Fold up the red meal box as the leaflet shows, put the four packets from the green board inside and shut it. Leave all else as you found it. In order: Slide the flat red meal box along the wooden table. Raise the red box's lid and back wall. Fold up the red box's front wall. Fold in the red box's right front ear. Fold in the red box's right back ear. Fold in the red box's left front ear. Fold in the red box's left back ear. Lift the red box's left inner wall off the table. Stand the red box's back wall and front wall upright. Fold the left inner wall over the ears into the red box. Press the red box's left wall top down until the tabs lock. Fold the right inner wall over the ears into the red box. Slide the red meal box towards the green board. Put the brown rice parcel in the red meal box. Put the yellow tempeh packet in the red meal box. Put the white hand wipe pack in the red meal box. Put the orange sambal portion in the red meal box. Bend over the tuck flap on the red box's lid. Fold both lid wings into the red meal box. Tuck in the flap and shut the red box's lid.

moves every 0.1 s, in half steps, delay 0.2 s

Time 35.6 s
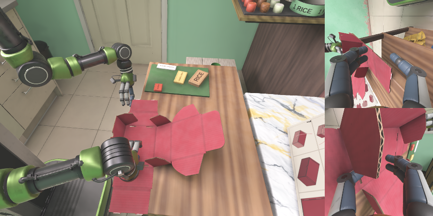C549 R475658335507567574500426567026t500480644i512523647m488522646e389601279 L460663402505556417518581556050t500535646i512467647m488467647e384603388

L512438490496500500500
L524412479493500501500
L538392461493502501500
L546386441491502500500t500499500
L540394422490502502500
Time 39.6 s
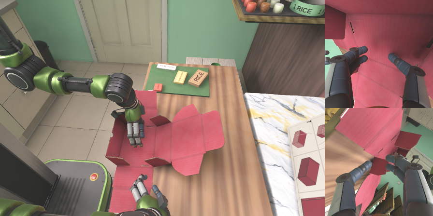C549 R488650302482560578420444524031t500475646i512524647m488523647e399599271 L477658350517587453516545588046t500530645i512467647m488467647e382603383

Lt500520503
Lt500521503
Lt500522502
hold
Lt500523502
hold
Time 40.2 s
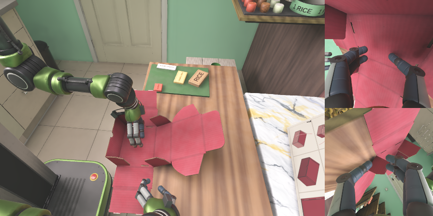C549 R492650301479563575410457510031t500476646i512524647m488523647e403597270 L476657350517587453516545588047t500531645i512467647m488467647e382603383

R502502501 Lt500524502
R504504502
Lt500525501
hold
L496526498t500525501
Lt500526501
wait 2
Rt500490502i500510502m500510502 Lt500527501
Rt500464502i500534502m500535502 Lt500527500
Rt500439492i500561492m500562492
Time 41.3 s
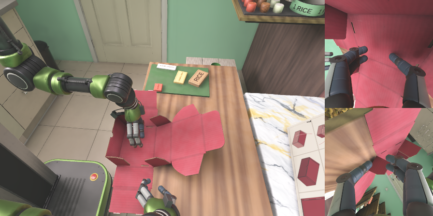C549 R492650301479563575410457510031t500476646i512524647m488523647e403597270 L476657349517587453516545588048t500532645i512467647m488467647e382603383

Rt500435481i500562485m500562485
Rt500452479i500546482m500546482 Lt500527500
Rt500475484i500527484m500527484 Lt500527500
hold
Rt500497497 Lt500527500
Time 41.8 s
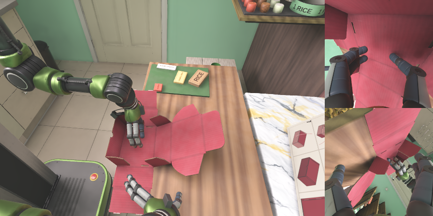C549 R492650301479563575410457510126t500407634i512589638m488589638e403597270 L476657349517587453516545588049t500533645i512467647m488467647e382603383

R500502504
R485504533501498503500
R468506567501498507500i500501499
R454510593501498512500
R453510604501500512500
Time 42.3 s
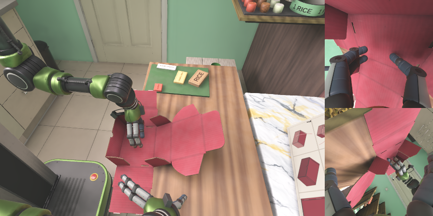C549 R491651302478562575410457510126t500398628i512601629m488602629e403597270 L476657349517586453516545588049t500533645i512467647m488467647e382603383

R473510601500500509500
R499508594
R513506581499498502500
R511502566500496500500
R491490540498490490500 Lt500527501
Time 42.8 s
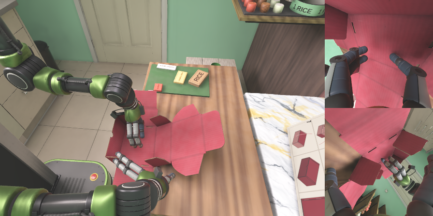C549 R484652321474561575413451509126t500398628i512601629m488602629e399599275 L476657349517586453516545588049t500533645i512467647m488467647e382603383

R470476514496482478500
R449476494495476470500t500498499
R436486490494472468500
R435508487496474469500t500499499
R440528490497476467500
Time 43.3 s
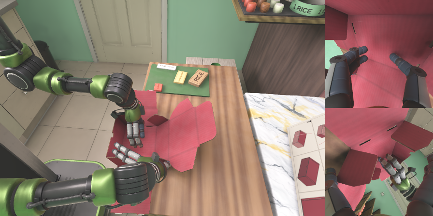C549 R481650329473565572409459503126t500397627i512601629m488602629e395600277 L477657349517586453516545588050t500534645i512467647m488467647e382603383

R453546500499488466500t500502501 Lt500526501
R466554514500500464500
R479544519500506473500t500501501
R491526513501504485500
R494514508
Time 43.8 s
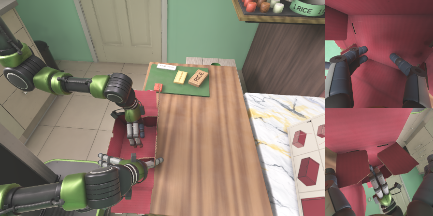C549 R470655327482572567402483492126t500398627i512601629m488602629e379603275 L477657349517586453516545588050t500534645i512467647m488467647e382603383

hold
hold
R497508514501508503500i500496503m500496503
R498506521503516504500i500487508m500487508
R499506520503516504500m500499500
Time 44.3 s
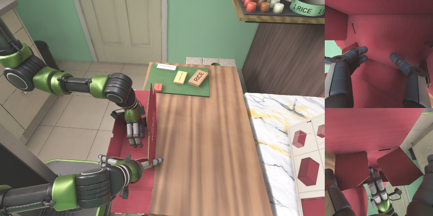C549 R470658328490572568401491495126t500395625i512601629m488602629e374603274 L477657349517586453516545588050t500534645i512467647m488467647e382603383

R499504515503510504500i500488507m500501499
R499506511i500490507
R501506507502502501500i500488508
R502504505502502501500i500489507
Rt500506505i500499500m500496503
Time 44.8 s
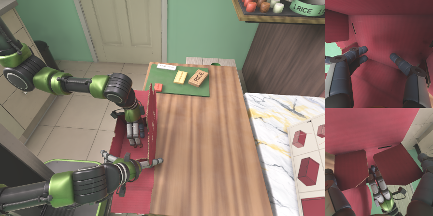C549 R470657330496571570401490504126t500395625i512586639m488600630e372603274 L477657349517587453516545588050t500534646i512467647m488467647e382603383

R502502505503500504500i500503498m500495504
R503502504504500505500t500506505i500504497m500496503
R503500504506500505500i500500499m500499501
R501500503506500505500t500503503 Lt500526500
R502500501506500505500
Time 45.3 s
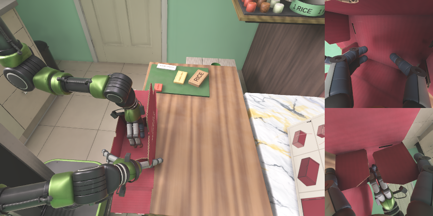C549 R471657331497570572401489506126t500398627i512583641m488597632e372603274 L477657349517586453516545588050t500534646i512467647m488467647e382603383

R502498501505500507500t500503503m500499501
R504498500505500507500
R504498500505500507500
R504500500506500505500
R504500500504500505500
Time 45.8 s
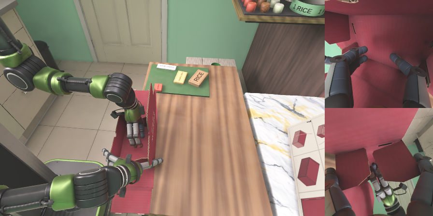C549 R471656331495567574401487506126t500398628i512581641m488597633e373603274 L477657349517586453516545588050t500534645i512467647m488467647e382603383

R504500500504500506500t500501501
R504498500i500499501
R504498500502500505500
R505498498
R507498499503500504500m500499500
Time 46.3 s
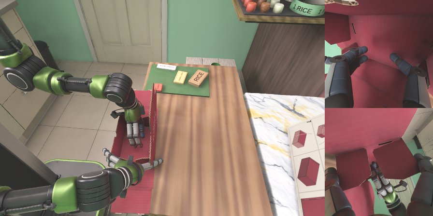C549 R471656330493564577402483505126t500399629i512582641m488597633e375603274 L477657349517586453516545588050t500534645i512467647m488467647e382603383

R507498499503500504500
R507498499502500505500
Rt500502501i500499501
R504498500502500505500i500498501m500499500
R504498500
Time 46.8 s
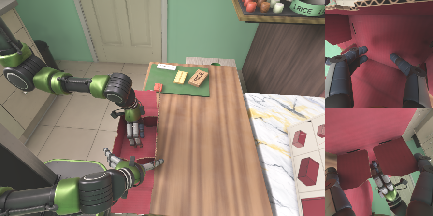C549 R472655330491562578402480505126t500399629i512581642m488595633e376603274 L477657349517586453516545588050t500534645i512467647m488467647e382603383

Rt500502501i500497501m500499501
Rt500503502i500497502m500498502
R502500501
hold
Ri500497502m500498501
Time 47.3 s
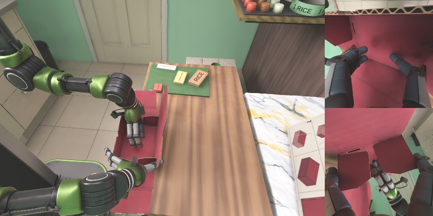C549 R473654330490561578403478505126t500401630i512580642m488595634e377603274 L477657349517586453516545588050t500534645i512467647m488467647e382603383

hold
Rt500502501
Rt500505503i500495502m500497501
Rm500497501 Lt500527500
Ri500494502m500497501
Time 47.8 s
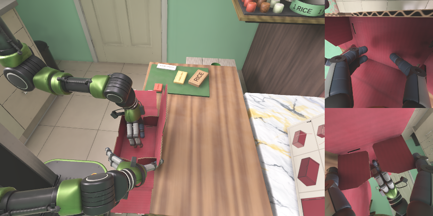C549 R473654329490561578403478505126t500402630i512579644m488591636e377603274 L477657349517586453516545588050t500534645i512467647m488467647e382603383

Rt500503502i500495502m500498501
Rt500503502
Rt500505503i500494503m500497502
Rt500505504m500497502
Ri500494503m500497502
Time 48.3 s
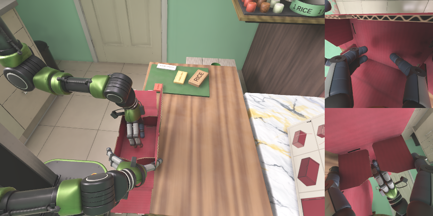C549 R473654329490561578403478505126t500405632i512576645m488588637e377603274 L477657349517586453516545588050t500534645i512467647m488467647e382603383

Rt500504503
Ri500495502m500498501
Rt500504502i500495502m500498501
Rt500504502
hold
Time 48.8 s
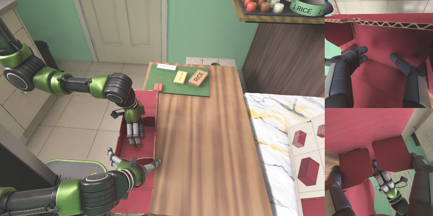C549 R473654329490561578403478505126t500408635i512573646m488584640e377603274 L477657349517586453516545588050t500534645i512467647m488467647e382603383

Rt500503502i500495502m500499501
Rt500503502i500494502
Rt500504503i500493503m500498502
Rt500505503
Rt500506503i500494502m500497501
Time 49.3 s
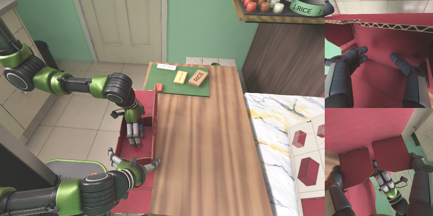C549 R473654329490561578403478505126t500410635i512572647m488583641e377603274 L477657349517586453516545588050t500534645i512467647m488467647e382603383

Rt500506504i500492503m500496502
Rt500506504i500491503
Rt500506504i500491503m500497502
Rt500507504i500489503m500496502
Rt500508505i500488503m500495502 L496526500
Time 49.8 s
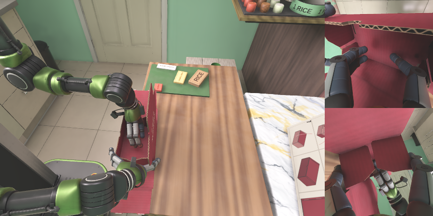C549 R473654329491562578403478505126t500412637i512570648m488578643e377603274 L477657349517586453516545588050t500534645i512467647m488467647e382603383

Rt500509505i500487503m500495502 L496516495
Rt500513507i500484502m500492503 L497504487
Rt500515507i500483502m500492503 L497494483
Rt500515507i500482502m500492503 L498480481t500522500
Rt500516507m500491503 L494442495t500516499
Ri500482503m500490503 L486400513491500500500t500508499
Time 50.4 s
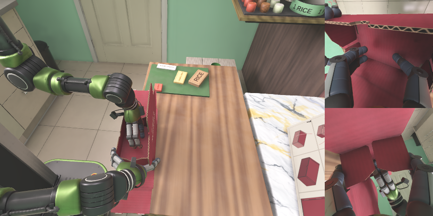C549 R473654329491562578402479506126t500414639i512566648m488572646e377603274 L476656347516586452516545588059t500543646i512467647m488467647e382603383

Ri500481503m500488504 L482374549484500496500t500488500
Rt500516507i500480503m500486504 L482376583478502495500t500479500
R496504503501500503500i500479503m500485504 L488394615472506493500t500480500
R496504503501502503500 L496414635469510491500t500487499
R495504502t500518508i500478504m500484505 L502440649471512487500
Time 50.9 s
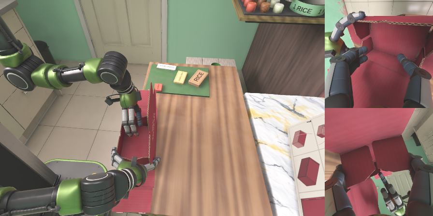C549 R473654329491562578402479505126t500415639i512566647m488571646e377603274 L474638352517583446516552584063t500547646i512467647m488467647e380603384

R495504502499504502500 L506462656473514486500
R493504501499504502500t500519508i500477503m500482505 L509480662475514487500
R493504501499504502500 L511494663478512486500
R493504501499506502500i500477503m500481505 L516520657480510485500
L523548644487508486500
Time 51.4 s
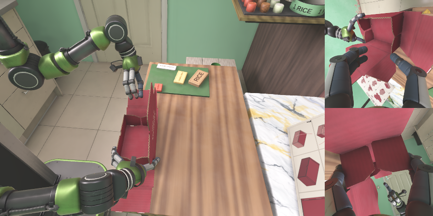C549 R473654330492561579403479507126t500414639i512565648m488570647e376603274 L475625381517568429527566570051t500535645i512467647m488467647e382603385

R494504499499506502500 L528582625492506489500
R494504499m500480505 L529606605497506489500
L520614575
L508606549
L501574525
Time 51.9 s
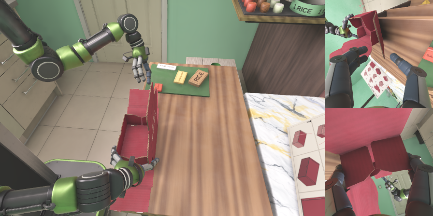C549 R472654330495561579403478510126t500414639i512563648m488568648e374603274 L480635410518558421537571560050t500534645i512467647m488467647e394601394

L497538510503498499500
R496504498t500520509i500480503m500480505
hold
L499500497
hold
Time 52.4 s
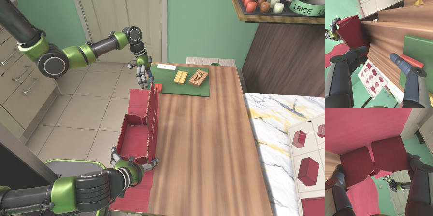C549 R472654330495561579403478511126t500414639i512563648m488568648e373603274 L481649417519558421539570560050t500534645i512467647m488467647e396600397

L499502493507496499500
L495508484521488498500
L493512474535478498500
L491516469545472496500
L493508465533478497500
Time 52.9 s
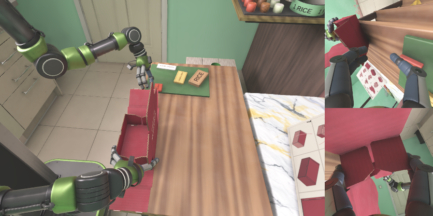C549 R472654330495561579403478511126t500414639i512563648m488568648e373603274 L481650417521561424538567564050t500534645i512467647m488467647e394601396

L498494465505494498500
L500480464478510500500
L504472466459518501500
L501464458461518502500
R496504498500502500500 L499448445477510502500
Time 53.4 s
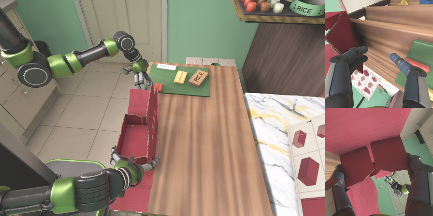C549 R472654330495561579403478511126t500414639i512563648m488568648e374603274 L481651410529571436531556576050t500534645i512467647m488467647e385603388

L494436429500502500500
L490432414519492498500
L488440406528488498500
L486456401532484499500
L485474402530486498500
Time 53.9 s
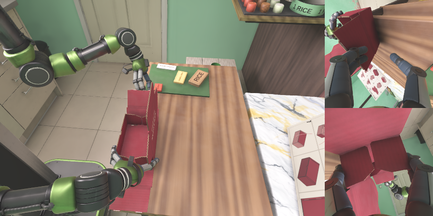C549 R472654330496561579403479511126t500414639i512563648m488568648e373603274 L480641398524563426535565567050t500534645i512467647m488467647e385603387

Rt500532511m500488502 L486496405530486498500i500493501m500495501
L488512413530486498500i500485502m500490502
L489522420530486498500i500475506m500482504
L490528427528486498500i500466508m500476505
L492526446529486497500i500486502m500493501
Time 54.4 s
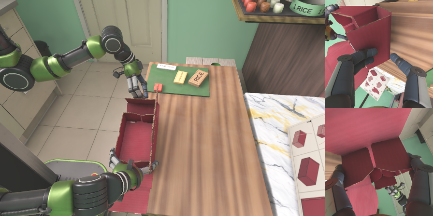C549 R472654327496561579403478512126t500415639i512565647m488570646e373603274 L478634383532577444528549583030t500534645i512491639m488483642e373603383

Ri500476503m500485504 L491526457529486497500i500500499m500501500
L491530460530486498500i500506499
L491532461532486499500i500506500m500503500
L492532467530486498500m500502500
L491530473528488498500t500499500
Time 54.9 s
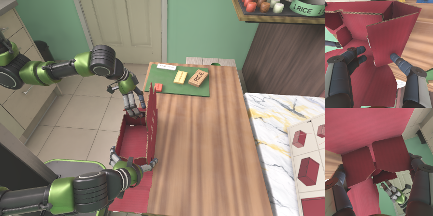C549 R472654329497562579403480512126t500418640i512566647m488571646e372603274 L477640370538586465520529594053t500535645i512464646m488465647e368602385

L492530480525488499500i500501500
L490536488523488503500t500496501
L491542495521488504500t500494501
L491544500513490505500t500492501
L490542502506494505500t500491500
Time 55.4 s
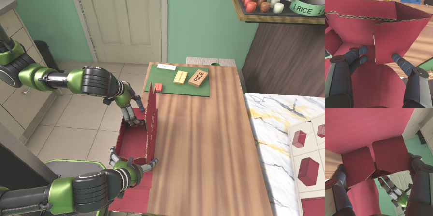C549 R472654329497562579403480512126t500418640i512566647m488571646e372603274 L476644366544589489511507599055t500539645i512467647m488467647e371603387

Lt500490500
Rt500526509 L490532502t500487500
Lt500484500
Lt500482499
Lt500480499
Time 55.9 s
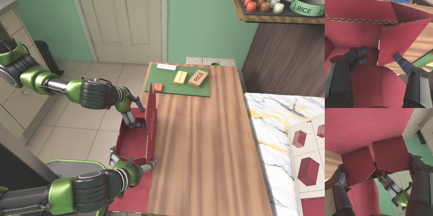C549 R472654329497562579403480512126t500418640i512566647m488571646e373603274 L477646366545589501508495600059t500543646i512467647m488467647e373603387

Lt500479498
Lt500478498
Lt500477497
Lt500476497
Lt500476496
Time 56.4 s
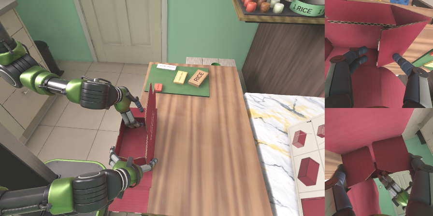C549 R472654329497562579403480512126t500418640i512566647m488571646e373603274 L476646367545589501507495600057t500541646i512467647m488467647e373603387

Lt500475496
Rm500484505 Lt500474496
L497508505474506507500t500474496
L497486519457514509500t500473496
L497468528440522512500t500474495
L495454527435524514500t500477495
L496444534434526515500
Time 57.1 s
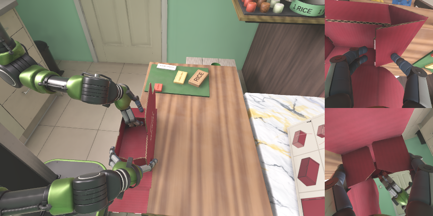C549 R472654329496562579403480512126t500418640i512566647m488571646e372603274 L475645368543590494509502600050t500534646i512467647m488467647e371603387

L496438543435524516500t500499500
Rt500525509i500475504m500483505 L497440559437524517500t500507502
L498444573438522520500t500518504
L500460592443522520500t500519504
L503476607446518517500t500515502
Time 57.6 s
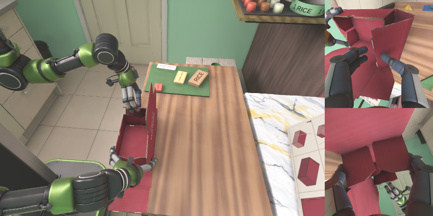C549 R472654330496562579403479512126t500418640i512566647m488571646e372603274 L474634375527581448523547585030t500514642i512467647m488467647e372603383

L504492606456514511500
L504502594467510508500
L501506564480506503500t500501500
hold
Rt500524509
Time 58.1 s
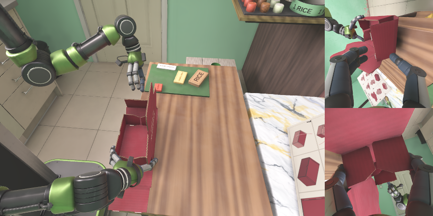C549 R472654330497562579403479512126t500418640i512566647m488571646e372603274 L475629392512560421525575561049t500533645i512467647m488467647e390602389

hold
hold
hold
hold
L500500500
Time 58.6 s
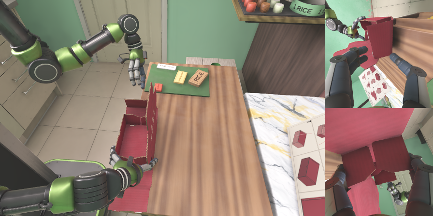C549 R472654330497562579403479512126t500417640i512565647m488571647e372603274 L475630398510555417525579556050t500534645i512467647m488467647e392602392

hold
L500500500
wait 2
L499524493497502501500
L500550487495502502500
Rt500523508i500474503 L501582476494502504500
L500598464492502503500
L500592439
